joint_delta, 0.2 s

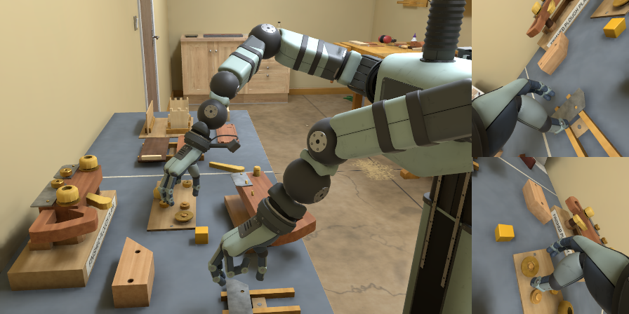R joints 112 26 55 91 36 6 -49, 596 -93 927, 1 0 -100, 90 43 1, 55, tips 13 5 105, 20 73 105, 6 73 105, -8 34 55. L joints 121 44 46 112 41 17 -37, 535 211 924, 0 0 -100, -99 14 0, 50, tips 12 -8 105, 20 -70 106, 6 -71 105, -9 -34 55. Torso joints 726. Base. Camera 675 746 1357, -22 -90 -37, -97 24 0

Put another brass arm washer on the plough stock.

R490496496496492506498499t500500500i500500500m500500500r500500499 L500500500499500500500501t500499500i500500500m500500500r500500500 B500500500
